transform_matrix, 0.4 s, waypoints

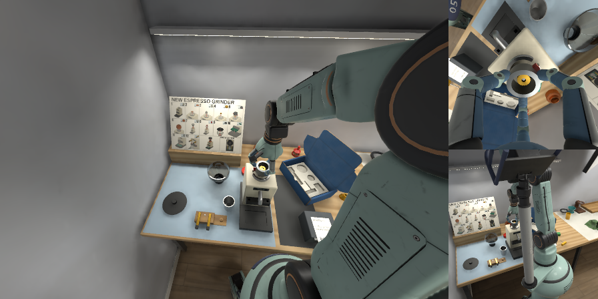R 357 -75 1070, 1 0 -100, 99 -10 1, 52, tips 0 -33 147, 29 17 146, -31 17 146. Base. Camera 47 187 1557, 66 -20 -72, -29 -96 0
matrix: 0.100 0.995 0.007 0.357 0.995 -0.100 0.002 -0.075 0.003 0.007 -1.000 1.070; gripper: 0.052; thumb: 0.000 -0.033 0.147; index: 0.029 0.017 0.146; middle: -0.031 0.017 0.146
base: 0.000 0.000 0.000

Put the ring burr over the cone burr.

matrix: 0.093 0.996 0.007 0.357 0.996 -0.093 0.002 -0.074 0.003 0.007 -1.000 1.063; gripper: 0.037; thumb: 0.000 -0.019 0.142; index: 0.014 0.007 0.141; middle: -0.014 0.007 0.140
